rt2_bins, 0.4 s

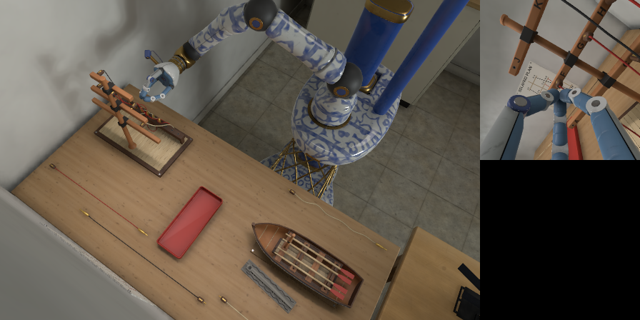R 443 -516 259, 100 -1 0, 0 1 -100, 1, tips 0 -9 147, 7 4 147, -7 5 147. Base. Camera 883 90 1152, -42 -22 -88, -55 83 6

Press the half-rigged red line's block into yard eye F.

0 143 130 128 128 128 129 255 128 130 127 125 126 126 131 126 126 128 128 128
